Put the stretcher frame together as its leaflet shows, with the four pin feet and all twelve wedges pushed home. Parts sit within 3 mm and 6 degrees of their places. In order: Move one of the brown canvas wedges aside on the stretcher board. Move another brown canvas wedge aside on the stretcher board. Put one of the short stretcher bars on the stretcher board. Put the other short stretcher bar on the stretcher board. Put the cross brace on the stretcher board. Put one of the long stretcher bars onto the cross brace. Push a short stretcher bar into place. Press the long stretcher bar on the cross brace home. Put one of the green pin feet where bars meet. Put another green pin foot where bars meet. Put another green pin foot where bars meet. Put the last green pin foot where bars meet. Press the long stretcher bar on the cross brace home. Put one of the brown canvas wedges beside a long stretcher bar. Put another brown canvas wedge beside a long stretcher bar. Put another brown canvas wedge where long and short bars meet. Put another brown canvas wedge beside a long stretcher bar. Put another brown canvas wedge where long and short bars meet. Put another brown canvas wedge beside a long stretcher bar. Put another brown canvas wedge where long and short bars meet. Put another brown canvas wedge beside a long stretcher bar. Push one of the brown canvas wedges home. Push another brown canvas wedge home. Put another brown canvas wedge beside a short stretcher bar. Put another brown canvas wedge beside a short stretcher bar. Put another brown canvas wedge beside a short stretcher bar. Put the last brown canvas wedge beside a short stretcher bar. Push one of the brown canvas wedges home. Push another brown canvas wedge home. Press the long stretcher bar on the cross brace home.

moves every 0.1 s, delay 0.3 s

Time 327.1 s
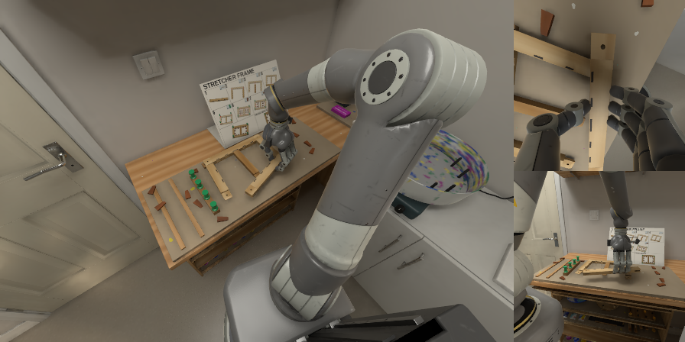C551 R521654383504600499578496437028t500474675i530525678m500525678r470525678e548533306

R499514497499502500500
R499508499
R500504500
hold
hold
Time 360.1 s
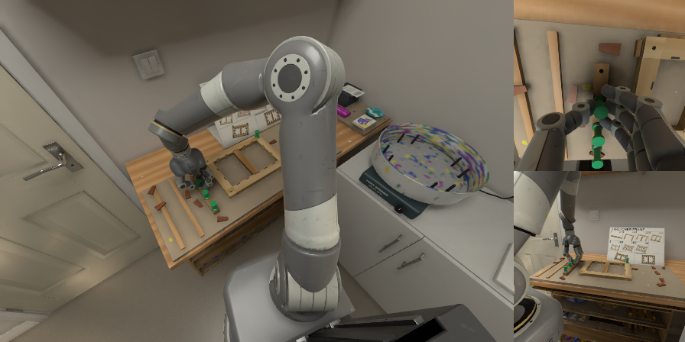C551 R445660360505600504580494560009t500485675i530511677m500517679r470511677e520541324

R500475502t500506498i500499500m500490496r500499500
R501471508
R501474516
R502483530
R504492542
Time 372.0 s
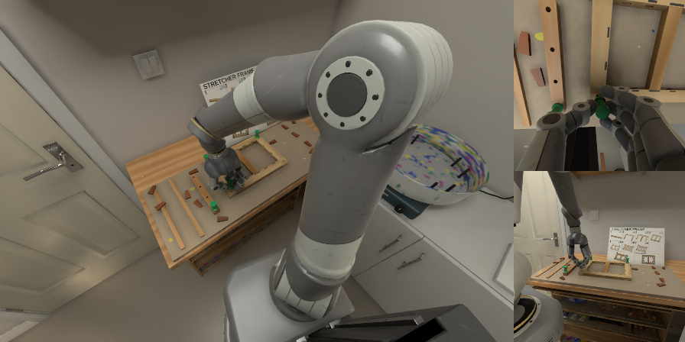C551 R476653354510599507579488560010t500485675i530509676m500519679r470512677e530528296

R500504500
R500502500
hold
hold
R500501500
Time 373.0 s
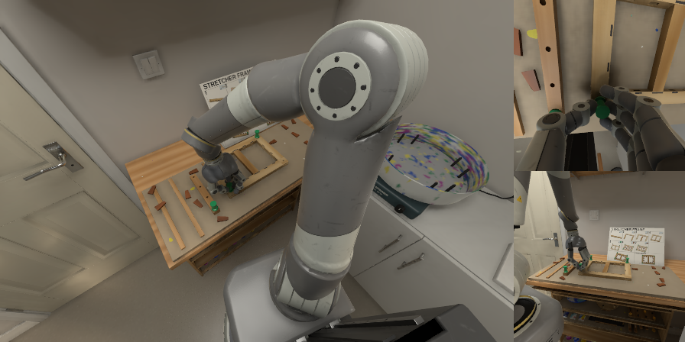C551 R475658354513599509579484559010t500485675i530509676m500519679r470512677e529530301

hold
hold
R500500500
hold
hold
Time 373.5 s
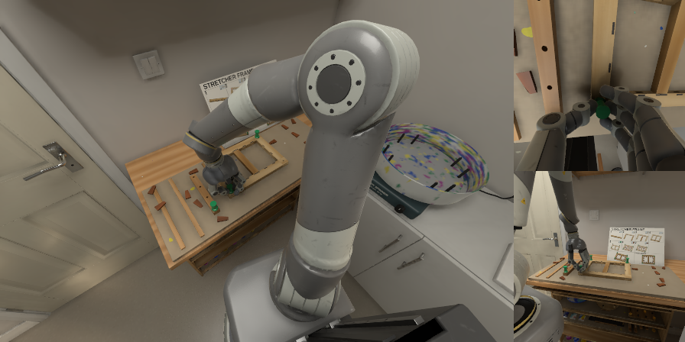C551 R475660354513599509579484559010t500485675i530509676m500519679r470512677e529530303

hold
Rt500505499m500490497
Rt500502499m500496499
Rt500499500m500501500
Rt500498500i500502500m500502500r500502500
Rt500497500i500504500m500503500r500504500
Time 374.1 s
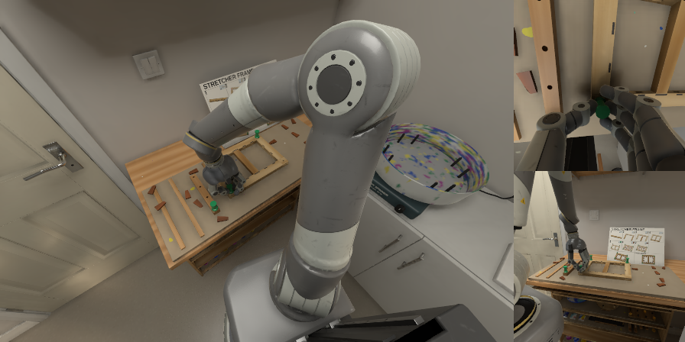C551 R475660354513599509579484559011t500485675i530509676m500519679r470512677e529530303

Rt500496500i500505500m500504500r500505500
Rt500489500i500513501m500508499r500511501
Ri500512501m500505499r500510501
Ri500510501r500508501
Rt500496500i500505501
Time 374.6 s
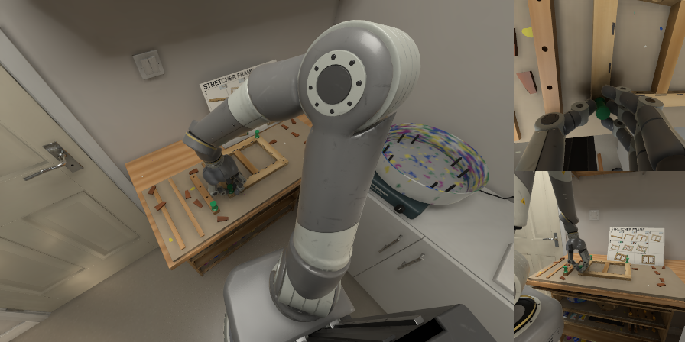C551 R475660354513599509579484559017t500482675i530513676m500522679r470515677e529530303

hold
R500498500m500499500
R500495500
R500487500i500501500
R500478499
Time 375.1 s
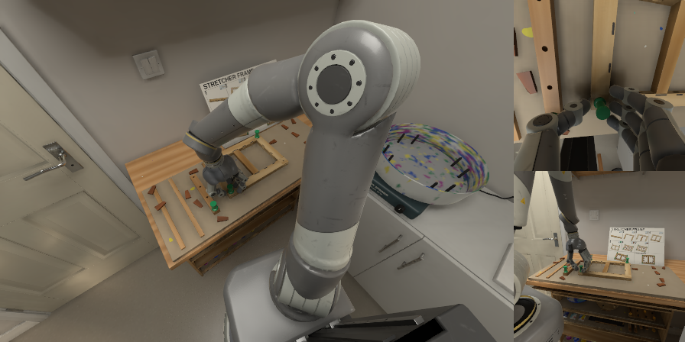C551 R475660354513599509579484559032t500472675i530525678m500527678r470526678e529530303

R497473495
R492472489499500501500t500498500i500502500m500502500r500503500
R486481480498500503500
R481492470497500504500
R480503469496500504500
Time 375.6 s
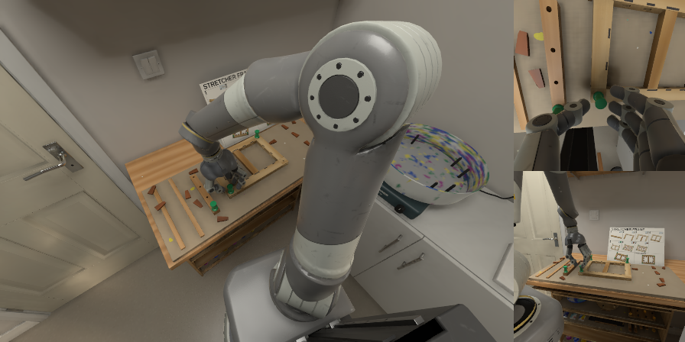C551 R474650352513599510579484559032t500472676i530526678m500526678r470526678e526526289

R482511472496500504500
R488512481
R493510488499500502500
R495506494
R498503497
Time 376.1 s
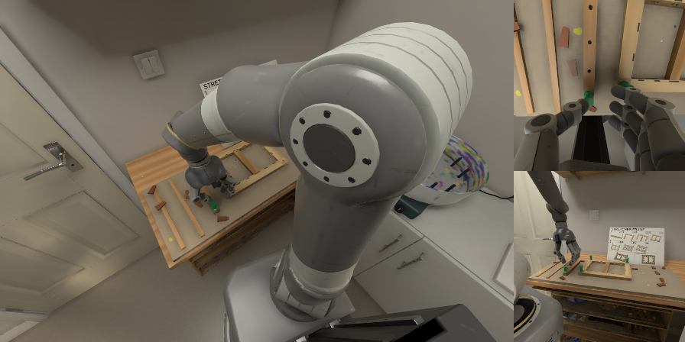C551 R465649338506600505580492560035t500470676i530528678m500528678r470529678e522525281

hold
hold
hold
R500504501
R500510501499500500500e509503523
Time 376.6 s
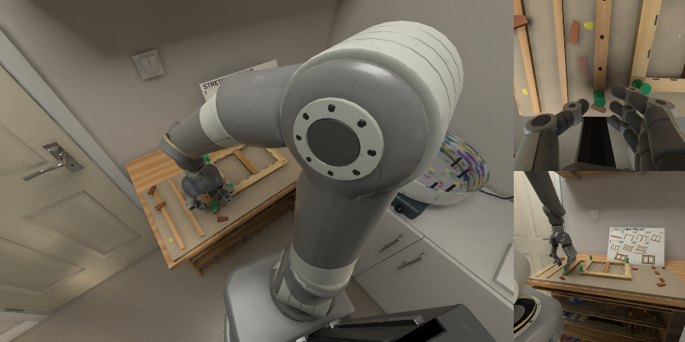C551 R463651335505600504580494560035t500470676i530528678m500528678r470529678e522526282

R501516501e511505531
R501518501
R499514500
R499508499
hold
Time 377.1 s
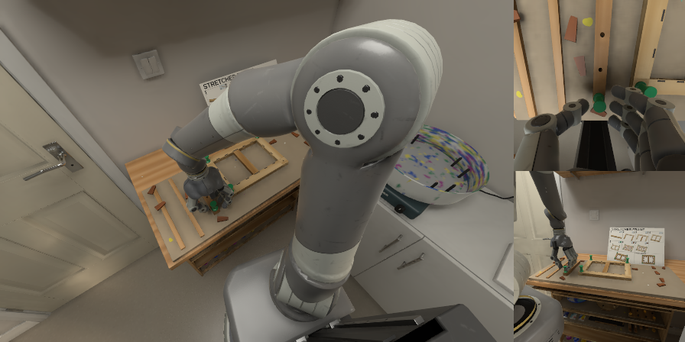C551 R463657335505600503580494560035t500470676i530528678m500528678r470529678e525527290

hold
hold
Rt500504500i500496500m500496500r500496500
Rm500495500
Rt500504500i500496500m500495500r500496500
Rt500504500i500496500m500495500r500495500
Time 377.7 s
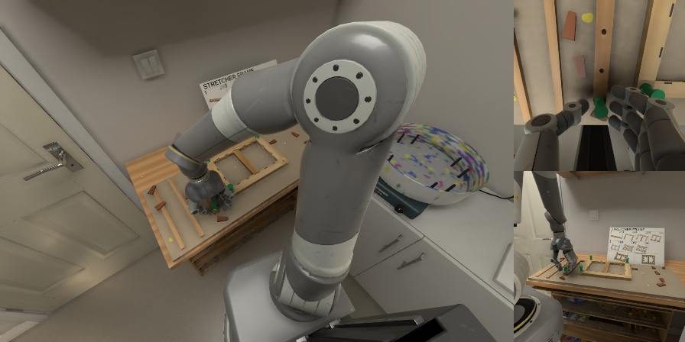C551 R463660335505600503580494560035t500470676i530528678m500528678r470529678e526528295

Rt500504500i500496500m500495500
Rt500504500i500496500m500495500r500496500
Rt500504500i500496500m500495500r500495500
Rt500504500i500496500m500495500
Rt500504500i500496500m500495500r500495500
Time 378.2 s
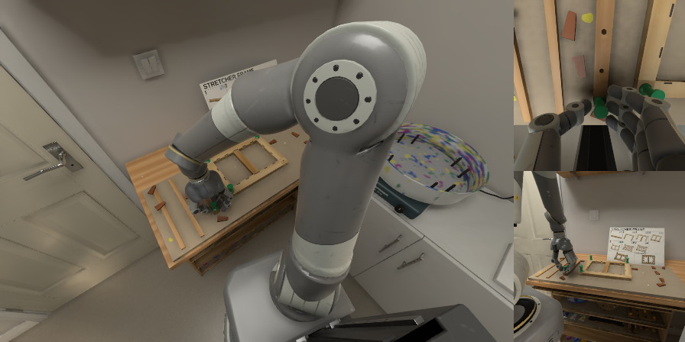C551 R463660335505600503580494560022t500475675i530522678m500521678r470522678e526528295

Rt500504500i500496500m500500499r500495500
Rt500504500i500496500m500500499r500495500
Rt500501500i500501500m500497499r500501500
Rt500503498i500500499m500494498r500500499
Rt500506497i500498499m500492498r500498499
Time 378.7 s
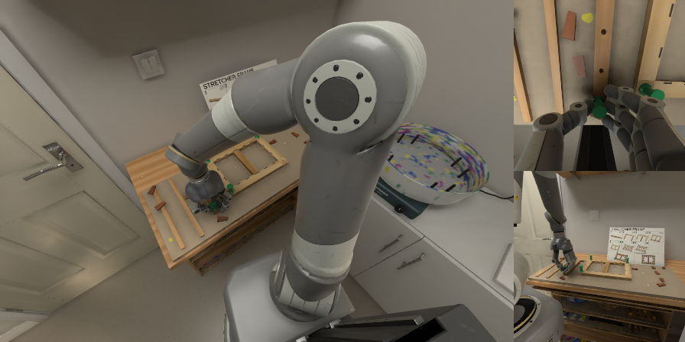C551 R463659335505600503580494560013t500480676i530516678m500517679r470516678e526528295

Rt500508497i500497499m500492498r500497499
Ri500497499
Rr500498499
Rm500490497
Ri500499500
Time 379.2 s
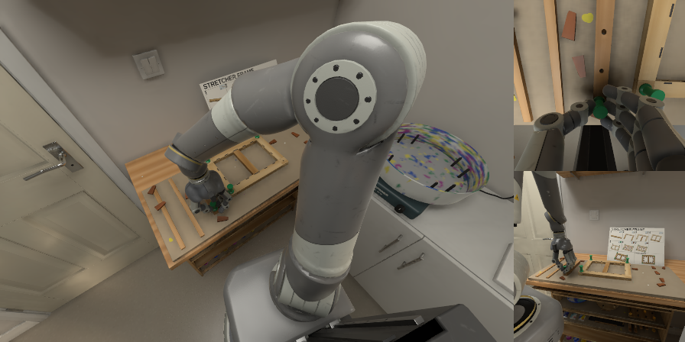C551 R463660335505600503580494560011t500483675i530514677m500517678r470513677e526528295

hold
R500498500
R500494500
R500484501
R501475501
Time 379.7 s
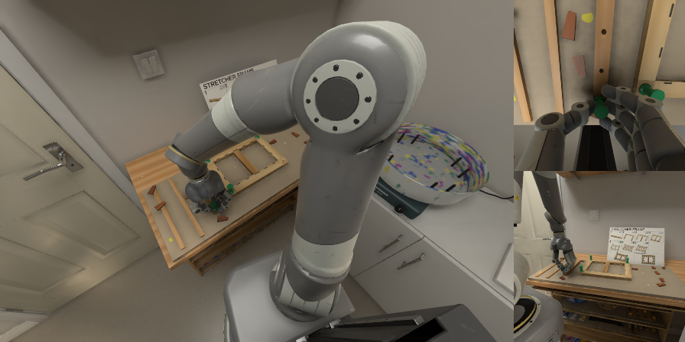C551 R463659335505600503580494560011t500483675i530512676m500517679r470511676e526528295

R506471504
R512473510
R522482519
R531491527
R538497532
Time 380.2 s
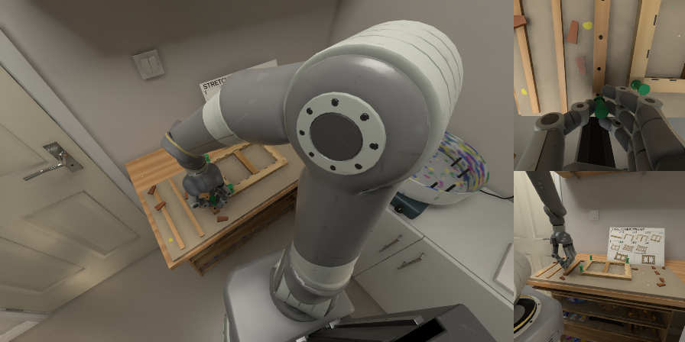C551 R465648337505600504580494560011t500483675i530512676m500517679r470511676e519525274

R540499533
R540500533
R540500534
R540500535
R540500534
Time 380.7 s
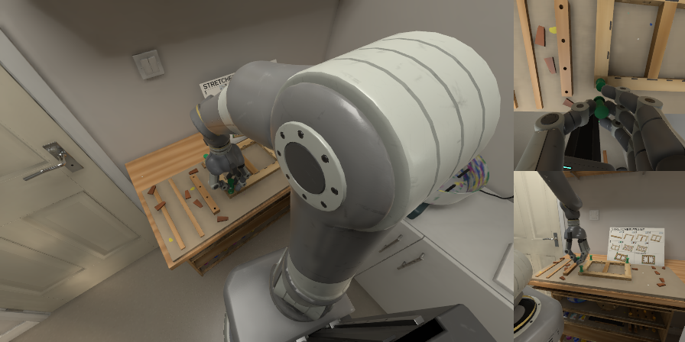C551 R483644353504600503580495560011t500483675i530512676m500517679r470511676e522525278

R540500534e524504524
R540500533e526505524
R541500534
R539501534
R537503532
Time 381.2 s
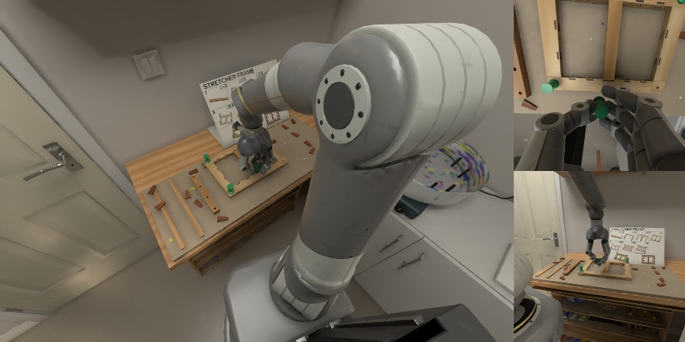C551 R505645372504600503580495560011t500483675i530512676m500517679r470511676e535527291

R534506529
R529511525
R523515520e519511520
R515514514
R509510508
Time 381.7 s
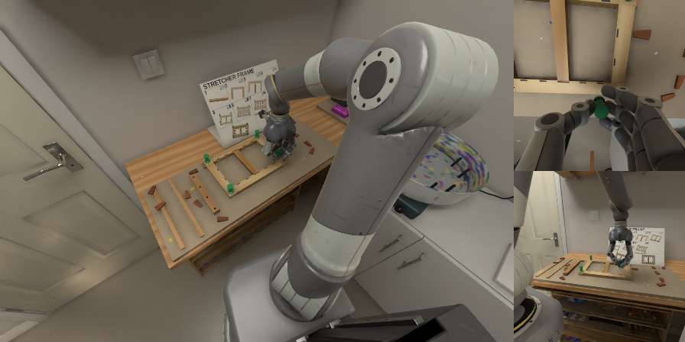C551 R523646388504600503580495560011t500483675i530512676m500517679r470511676e545531302

R504504504
R501501501
hold
Rm500489496
hold
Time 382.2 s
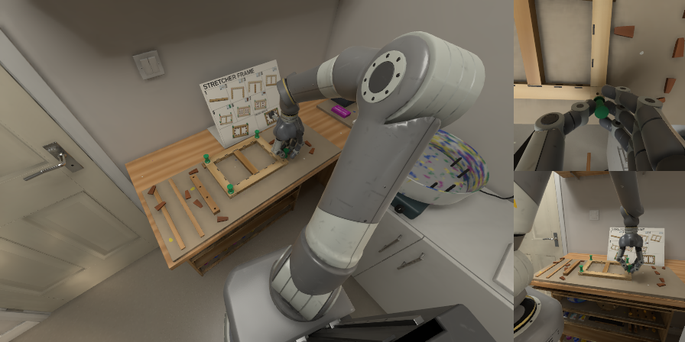C551 R532652395505600503580495560011t500483675i530512676m500517679r470511676e551536309

hold
R499501500501500498500
R497503500502500497500
R496505499503500496500
R496506499504501495500
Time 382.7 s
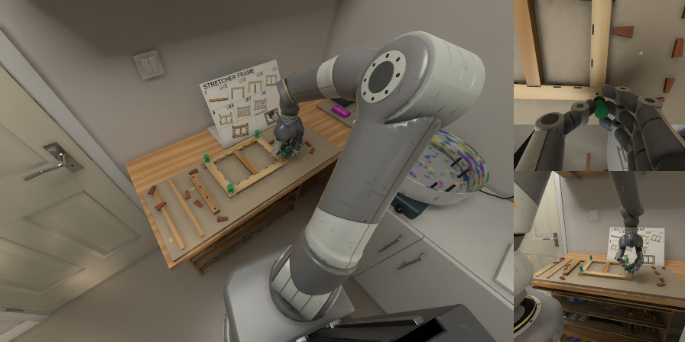C551 R531653395506600504580493560010t500483675i530512676m500517679r470511676e550535309

R497507499
R499507500501500499500
R501506500
R500504500
hold
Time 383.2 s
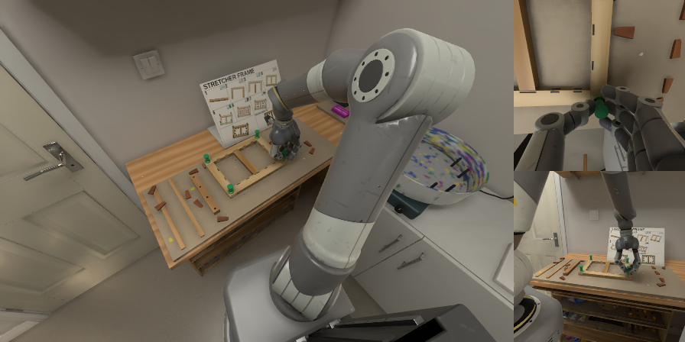C551 R530656395512599508580486559010t500483675i530512676m500517679r470511676e548535309

hold
hold
R500502500
R500503500
R500505500
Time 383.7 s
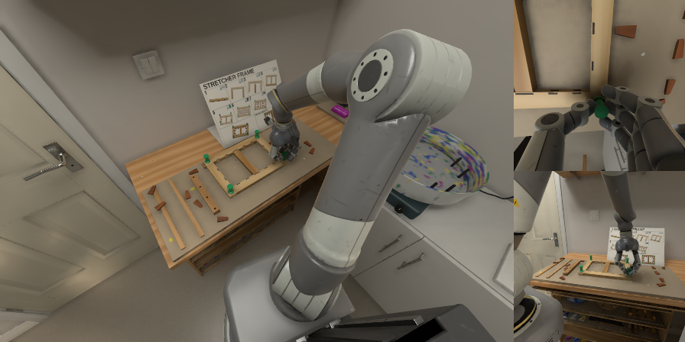C551 R530657395512599508580486559010t500483675i530512676m500517679r470511676e548535310

R500506500
R500506500
R499504500
R499502500
hold
